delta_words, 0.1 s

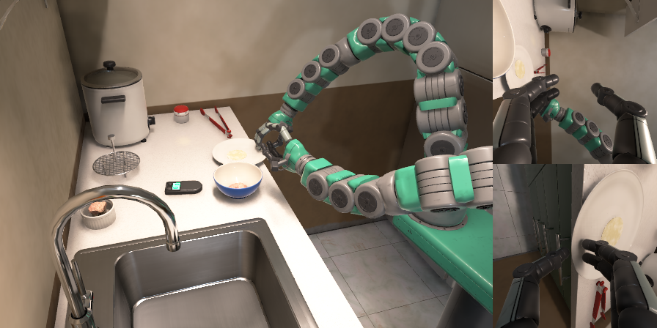R 68 699 1224, -53 84 -15, -78 -55 -30, 18, tips 0 -17 144, 12 18 145, -12 18 145. L 67 524 978, -58 -11 81, 6 -99 -8, 48, tips 0 33 146, 12 -32 147, -12 -32 147. Camera 718, 0 53 85, 100 -1 0

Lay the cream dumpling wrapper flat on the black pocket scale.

R left 2 down 2 near 1 tipnear 3 cw 1 tipleft 9 open 1t500500502i500498501m500498501 L right 0 tipaway 0 open 1t500500500i500500500m500500500
